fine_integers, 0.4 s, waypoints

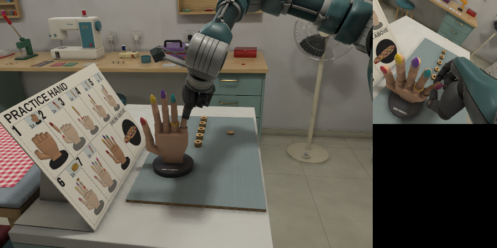R 534 -53 984, 24 -3 -97, 3 -100 4, 3, tips 17 33 107, 18 58 109, 6 45 62, -10 43 55, -23 42 50. Base. Camera 417 657 1290, 15 -90 -42, -99 -15 -3
53372,-5297,98361,30833,589,3713,332,1748,3312,10666,1815,5785,10883,619,4502,6189,-1039,4318,5518,-2258,4174,5016,0,0,0

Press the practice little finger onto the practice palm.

53339,-5188,97540,30828,584,3718,0,1772,4122,10262,2027,4685,10182,617,4493,6186,-1053,4338,5500,-2219,4164,5015,3,4,-1
